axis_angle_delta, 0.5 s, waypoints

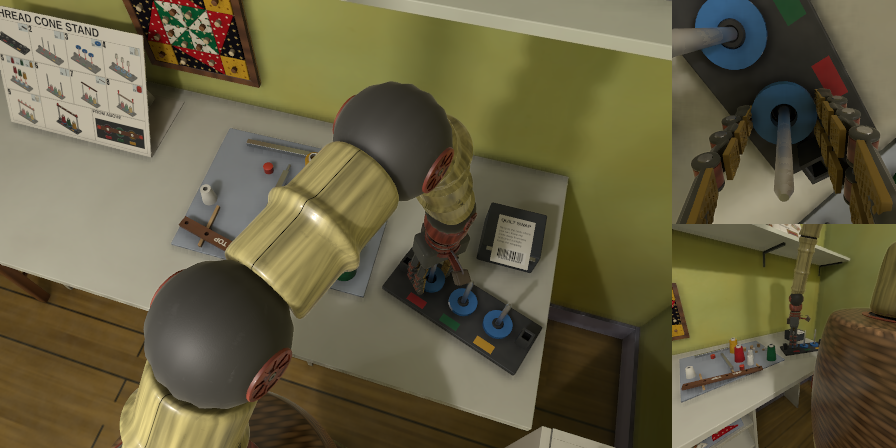R 422 -406 877, 1 0 -100, -27 96 0, 55. Base. Camera -16 -197 1931, 49 -2 -87, -13 -99 -4

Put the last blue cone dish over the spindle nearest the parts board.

position: 0.1 0.0 -1.4; rotation: 0.13 0.28 -0.95 0.9; gripper: 4.6
base: 0.0 0.0 0.1
